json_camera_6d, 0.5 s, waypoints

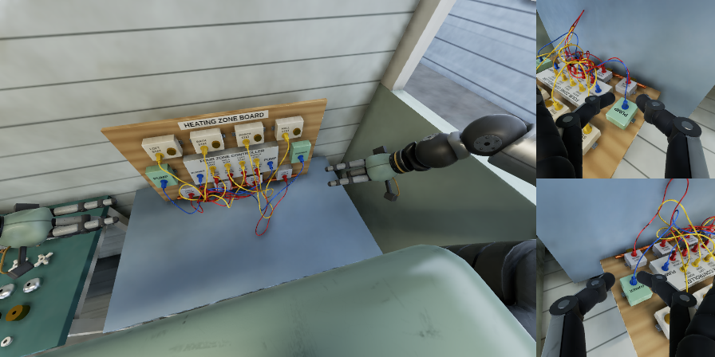R 270 -3 596, -45 25 86, -89 -1 -46, 26, tips 0 -22 145, 23 102 129, 0 21 146, -23 102 129. L -450 122 470, 44 16 88, -83 43 34, 25, tips 0 22 145, 23 -101 131, 0 -21 147, -23 -103 129. Base. Camera 775, 0 -60 -80
{"right": {"position": [0.270, -0.003, 0.596], "rotation": [0.110, 0.968, -0.227, -0.886, -0.008, -0.465], "gripper": 0.026, "thumb": [0.000, -0.022, 0.145], "index": [0.023, 0.102, 0.129], "middle": [0.000, 0.021, 0.146], "ring": [-0.023, 0.102, 0.129]}, "left": {"position": [-0.450, 0.122, 0.470], "rotation": [0.329, 0.887, -0.325, -0.834, 0.434, 0.340], "gripper": 0.025, "thumb": [0.000, 0.022, 0.145], "index": [0.023, -0.101, 0.131], "middle": [0.000, -0.021, 0.147], "ring": [-0.023, -0.103, 0.129]}, "base": [0.000, 0.000, 0.000]}

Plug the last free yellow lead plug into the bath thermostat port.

{"right": {"position": [0.271, -0.003, 0.596], "rotation": [0.110, 0.968, -0.227, -0.885, -0.009, -0.465], "gripper": 0.026, "thumb": [0.000, -0.022, 0.145], "index": [0.023, 0.102, 0.130], "middle": [0.000, 0.021, 0.146], "ring": [-0.023, 0.102, 0.129]}, "left": {"position": [-0.455, 0.127, 0.472], "rotation": [0.328, 0.886, -0.328, -0.838, 0.433, 0.333], "gripper": 0.025, "thumb": [0.000, 0.022, 0.145], "index": [0.023, -0.102, 0.129], "middle": [0.000, -0.021, 0.147], "ring": [-0.023, -0.102, 0.129]}, "base": [0.000, 0.000, 0.000]}
